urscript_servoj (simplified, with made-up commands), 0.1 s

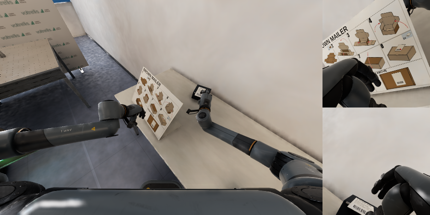R joints 21 49 -55 84 -54 -57 131, 664 -283 123, 77 -14 -63, 56 -32 76, 36, tips 17 21 124, 26 73 125, 6 73 125, -13 40 67. L joints 34 77 -64 138 30 -50 55, 455 128 152, 0 -1 -100, -87 50 0, 36, tips 16 -20 124, 26 -73 125, 6 -73 124, -15 -73 121. Torso joints 723. Base. Head 0 51. Camera 127 0 672, 63 0 -78, 0 -100 0
right: servoj([0.3687, 0.8628, -0.9571, 1.4617, -0.9511, -0.9893, 2.2831])
right: rq_move(160)
right: set_thumb([0.017, 0.021, 0.124])
right: set_index([0.026, 0.073, 0.125])
right: set_middle([0.006, 0.073, 0.125])
right: set_ring([-0.013, 0.040, 0.067])
left: servoj([0.5886, 1.3387, -1.1147, 2.4085, 0.5250, -0.8790, 0.9570])
left: rq_move(159)
left: set_thumb([0.016, -0.020, 0.124])
left: set_index([0.026, -0.073, 0.125])
left: set_middle([0.006, -0.073, 0.124])
left: set_ring([-0.015, -0.073, 0.121])
set_torso([0.723])
set_base([0.000, 0.000, 0.0000])
set_head([0.0017, 0.8939])

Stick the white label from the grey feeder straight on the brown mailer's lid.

right: servoj([0.4068, 0.7921, -0.9894, 1.2946, -1.0558, -0.9754, 2.3949])
right: rq_move(161)
right: set_thumb([0.017, 0.020, 0.124])
right: set_ring([-0.013, 0.041, 0.067])
left: servoj([0.5897, 1.3374, -1.1151, 2.4060, 0.5270, -0.8780, 0.9554])
left: rq_move(158)
left: set_middle([0.006, -0.074, 0.125])
set_head([-0.0011, 0.8938])
